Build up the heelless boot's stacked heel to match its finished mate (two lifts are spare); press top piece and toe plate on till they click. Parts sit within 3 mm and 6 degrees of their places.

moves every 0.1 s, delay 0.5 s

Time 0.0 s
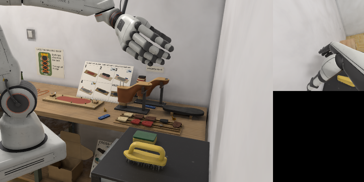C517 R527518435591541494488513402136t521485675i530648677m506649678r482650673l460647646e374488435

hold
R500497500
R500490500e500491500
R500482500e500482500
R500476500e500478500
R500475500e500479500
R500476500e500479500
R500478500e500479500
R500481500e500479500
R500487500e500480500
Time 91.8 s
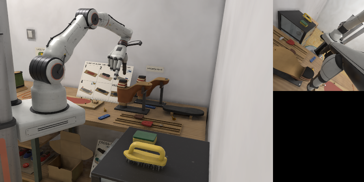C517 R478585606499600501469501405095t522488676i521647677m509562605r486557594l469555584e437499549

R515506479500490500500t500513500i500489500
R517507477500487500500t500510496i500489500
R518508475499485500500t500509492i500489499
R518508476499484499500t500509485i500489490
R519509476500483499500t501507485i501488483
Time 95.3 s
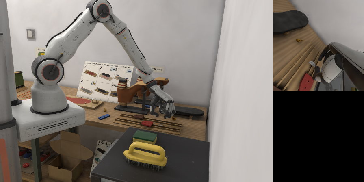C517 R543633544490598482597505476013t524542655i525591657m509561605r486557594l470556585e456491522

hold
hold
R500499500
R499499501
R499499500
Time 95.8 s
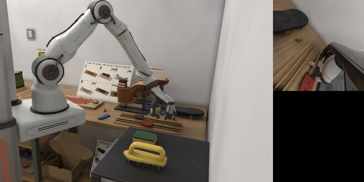C517 R543634544491598482597504476013t524542655i525591657m509561605r486557594l470556585e457492522

hold
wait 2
R502503502
R504508505
R504513504500499500500
R502515501
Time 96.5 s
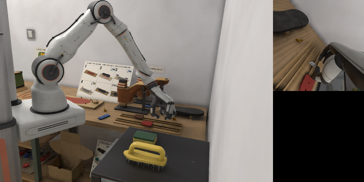C517 R543634544491598482597504476013t524542655i525591657m509561605r486557594l470556585e457492522

R501514499
R499512498
R499510497
R498508497
R499504499
R499501499
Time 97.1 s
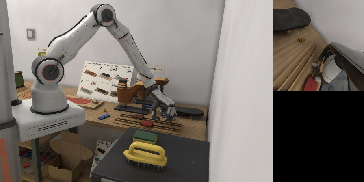C517 R545640546491598481597505477013t524542655i525591657m509561605r486557594l470556585e461497525

hold
Rt500502500i500497500
Rt500505500i500495500
hold
Ri500495500
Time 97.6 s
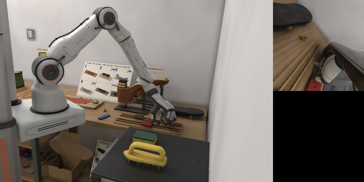C517 R545645545491598482597505477013t524542655i525591657m509561605r486557594l470556585e462499525

Rt500502500i501495500
Ri501495500
Rt500502501i501495500
Rt500499500i500499499
Rt500501499i500497498m500500498r500500498l500500498
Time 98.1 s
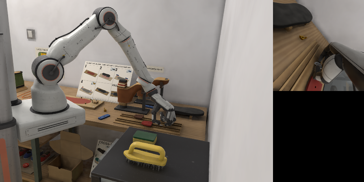C517 R545645545491598482597505477007t524546654i525587657m509561605r486557594l470556585e462499525

Rt500502499m500499495r500500496l501500496
Rt500504499i500496499r500500496
Rt500503499m500500495r500500496l501501496
Rm500500495r500500496l501501496
Rt500504499r500500496
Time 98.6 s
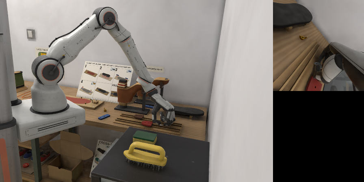C517 R545645545491598482597505477004t525547654i526583657m509561605r486557594l470556585e462499526

Rm500500496r500501496l500501497
Rm500501496r500501496l500501497
R499497499
R499493500m500501497r499501497l500501498
R499490501t500503499m500501498r499502498
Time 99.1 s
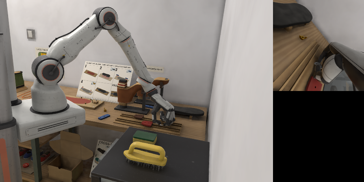C517 R545645545491598482597505477003t525547654i526582657m509561598r486557588l470557579e462499526

R499489502t500502499i500498499m500501500r499502500l500500501
R498486503m500500503r500501502
R497482505l501499502
R496475510502500500500m500500503r500499502l501499502
R493469514503500500500
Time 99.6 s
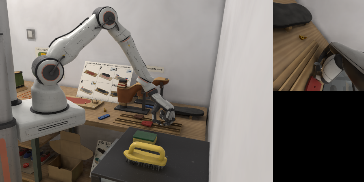C517 R545643545491598482597505477003t524548654i526582657m509562592r486558583l470558575e461497525

R491462520504500499500
R488458525504499499500
R487457529504499499500t501503499i501497499m500500501
R486458530505500499500t501504499i501496499m499500500
R485460531505500499500m500500499r500501499l500501499
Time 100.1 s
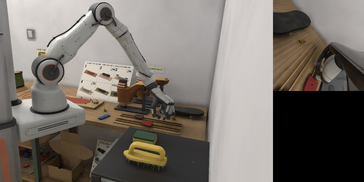C517 R544633549492598483597504477003t524548654i526582657m509562595r486559585l470557577e455491523

R485460532505499500500t500505498i500495498m500500498r500501498l500501498
R484462534505499500500m500501497r500501497
R484465536505499499500r500501497l501501498
R484471539505499499500m500501498
R485478541505500499500
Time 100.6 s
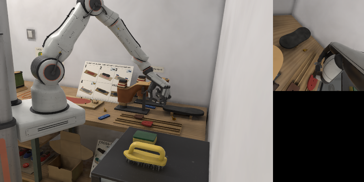C517 R538611564495600491598503478003t525548655i526582657m509562596r486558585l470557577e442482520

R487488538504500500500
R490497533504499500500
R494501524
R497502515
R499501507501500500500
